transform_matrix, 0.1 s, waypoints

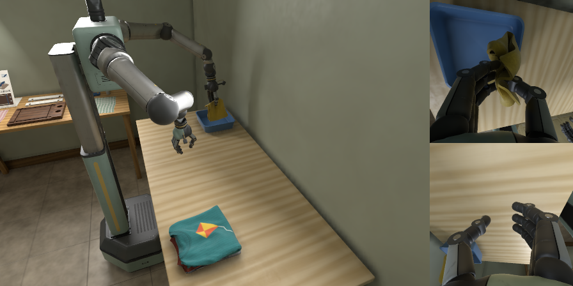R 337 -237 154, 10 14 -98, -99 1 -10, 39, tips 0 -29 145, 23 27 147, 0 27 147, -23 28 147. L 644 157 177, 9 -22 -97, 0 -97 22, 9, tips 0 12 144, 23 -9 146, 0 -15 147, -23 -9 145. Base. Camera 128 -1261 897, 28 77 -57, 94 -34 0
right matrix: 0.009 -0.994 0.105 0.337 -0.990 0.006 0.138 -0.237 -0.138 -0.105 -0.985 0.154; gripper: 0.039; thumb: 0.000 -0.029 0.145; index: 0.023 0.027 0.147; middle: 0.000 0.027 0.147; ring: -0.023 0.028 0.147
left matrix: 0.996 0.002 0.088 0.644 0.021 -0.975 -0.222 0.157 0.085 0.223 -0.971 0.177; gripper: 0.009; thumb: 0.000 0.012 0.144; index: 0.023 -0.009 0.146; middle: 0.000 -0.015 0.147; ring: -0.023 -0.009 0.145
base: 0.000 0.000 0.000

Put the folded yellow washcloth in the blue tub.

right matrix: 0.009 -0.995 0.102 0.337 -0.990 0.006 0.139 -0.236 -0.138 -0.103 -0.985 0.154; thumb: 0.000 -0.028 0.145
left matrix: 0.998 -0.003 0.062 0.644 0.012 -0.970 -0.241 0.154 0.060 0.241 -0.969 0.144; gripper: 0.000; thumb: 0.000 0.001 0.139; index: 0.023 -0.005 0.144; middle: 0.000 -0.006 0.144; ring: -0.023 -0.004 0.143
